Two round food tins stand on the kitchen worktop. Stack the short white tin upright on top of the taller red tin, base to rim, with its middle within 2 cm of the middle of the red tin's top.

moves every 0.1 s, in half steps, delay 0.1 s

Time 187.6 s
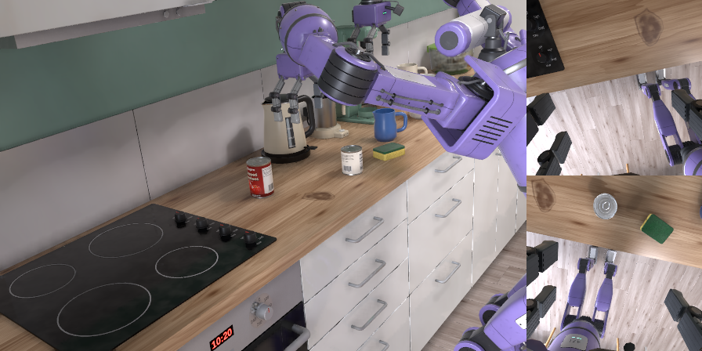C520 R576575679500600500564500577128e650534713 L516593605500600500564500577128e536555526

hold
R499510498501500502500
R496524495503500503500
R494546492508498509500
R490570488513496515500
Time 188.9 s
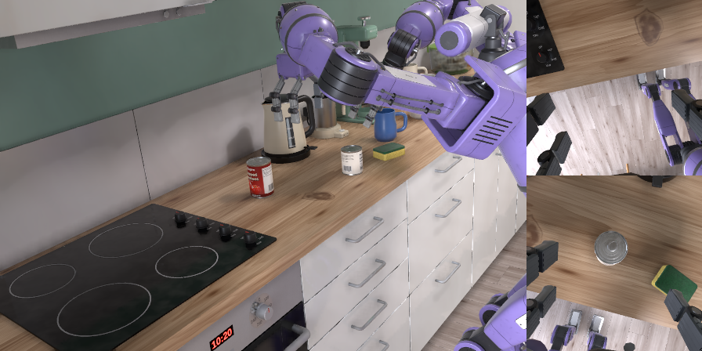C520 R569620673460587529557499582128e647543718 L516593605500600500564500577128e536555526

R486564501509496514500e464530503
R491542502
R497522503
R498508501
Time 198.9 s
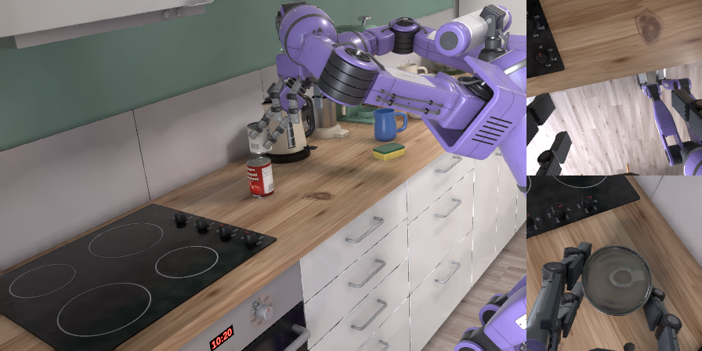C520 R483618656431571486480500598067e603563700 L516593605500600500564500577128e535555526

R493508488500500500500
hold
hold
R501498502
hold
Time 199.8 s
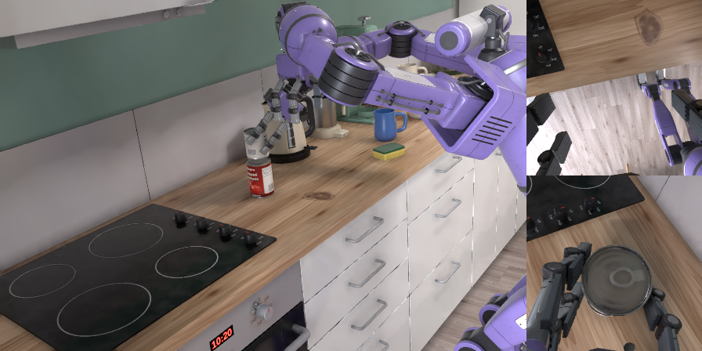C520 R481621654431571486480500598067e600565697 L516593605500600500564500577128e536555526

R502508499
R502508499
R503508500
R501508502
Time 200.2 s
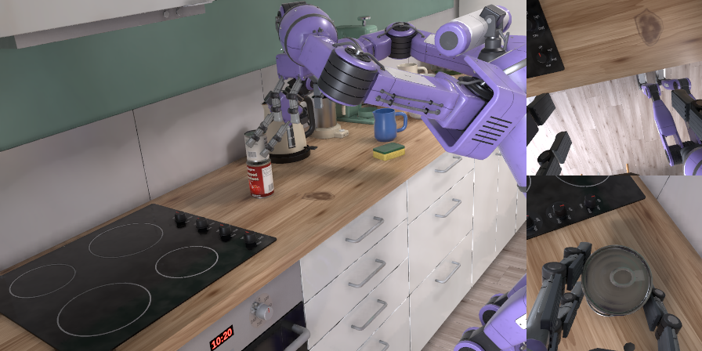C520 R481623654431571486480500598067e600566697 L516593605500600500564500577128e536555526

R500506500
R500506500
R500504500
R502502499
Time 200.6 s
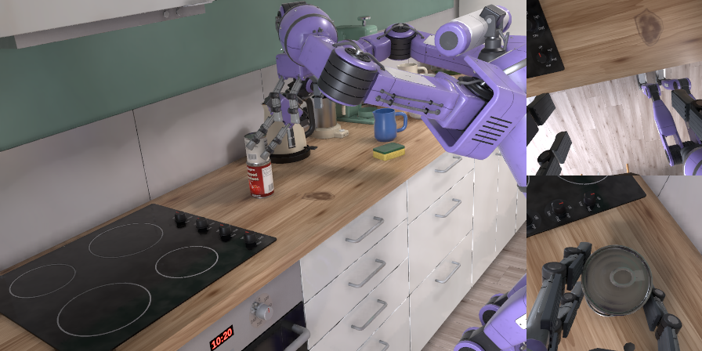C520 R481625654431571486480500598067e600567697 L516593605500600500564500577128e535555526

hold
hold
hold
R500504500500500500524
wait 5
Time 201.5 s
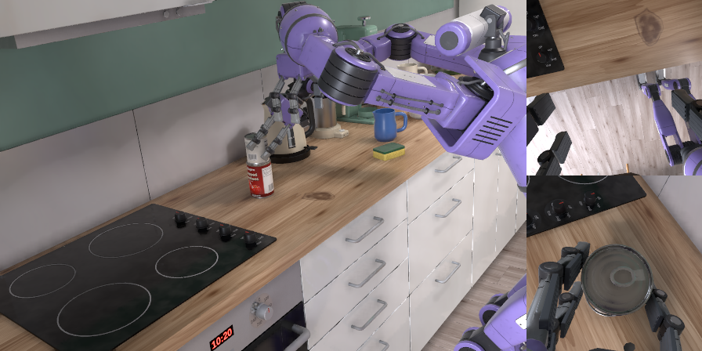C520 R482625654431571486480500598077e600567697 L516593605500600500564500577128e536555526

hold
hold
R504494502500500500537
R511488504
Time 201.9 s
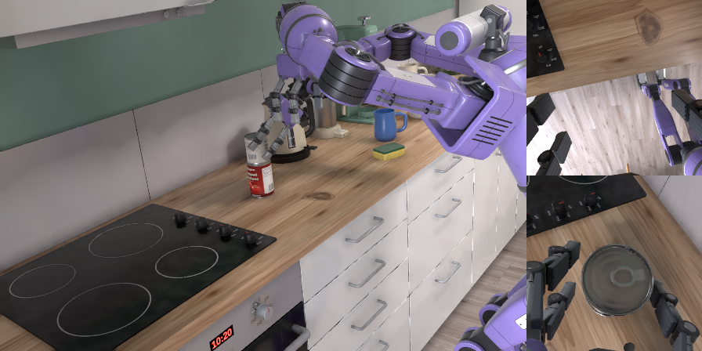C520 R482625654431571486480500598091e600567697 L516593605500600500564500577128e536555526

R522474505
R535460508
R549444509e540454524
R560430513
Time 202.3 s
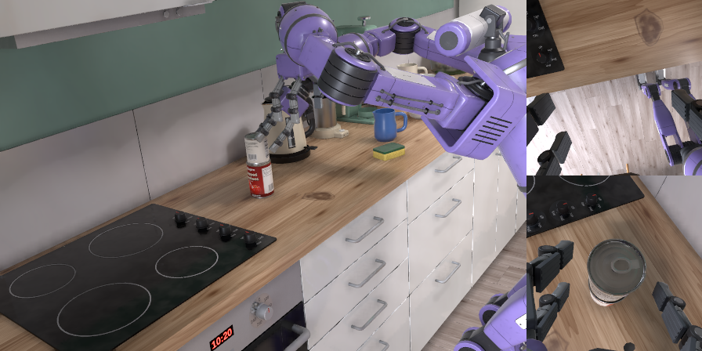C520 R488619655430571486480500598112e604563700 L516593605500600500564500577128e536555526

R563420513
R560422513
R548436508
R531456506
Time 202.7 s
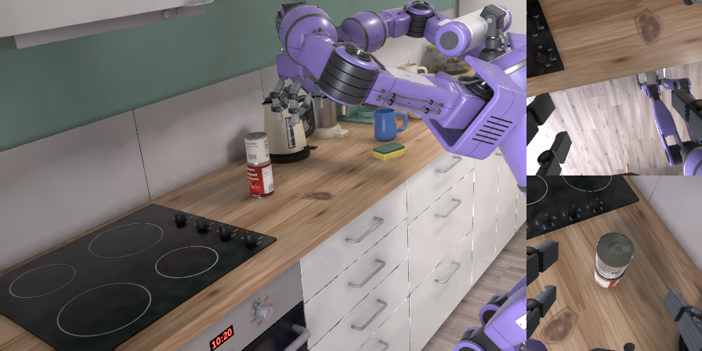C520 R501602658430570486480500598128e616553707 L516593605500600500564500577128e536555526

R515474503
R505490503
hold
R500502500
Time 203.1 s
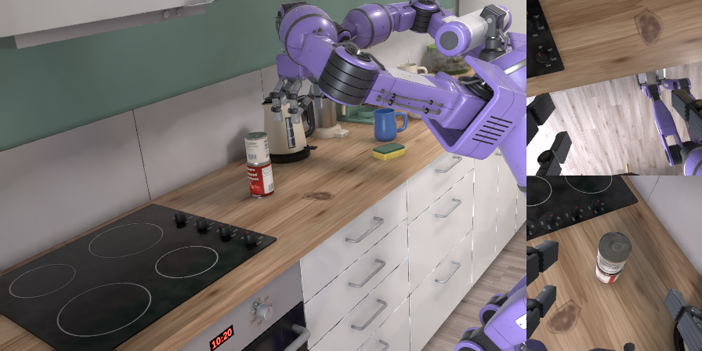C520 R504597658431571486480500598128e620550708 L516593605500600500564500577128e536555526

hold
hold
hold
hold
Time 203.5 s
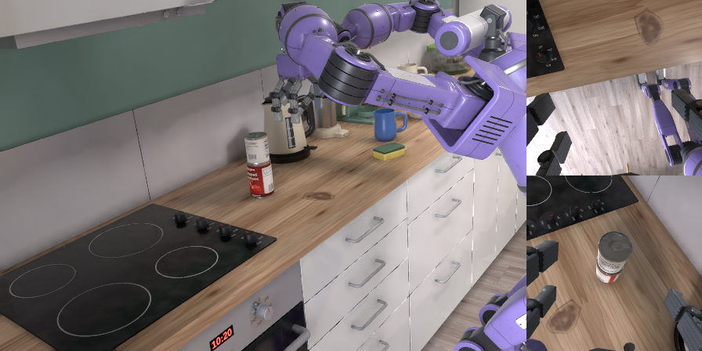C520 R504597658431571486480500598128e620550708 L516593605500600500564500577128e536555526

hold
hold
hold
hold
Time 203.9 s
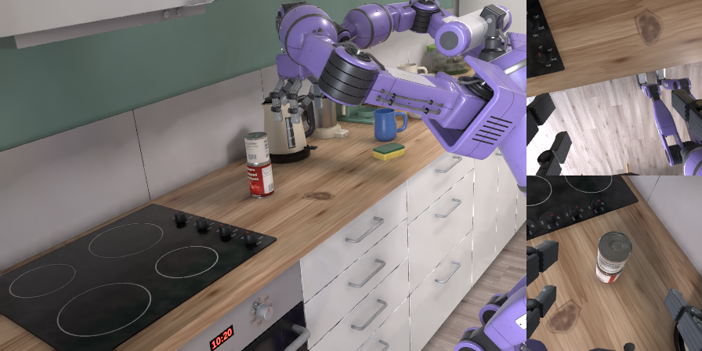C520 R504597658431571486480500598128e620550708 L516593605500600500564500577128e536555526

done
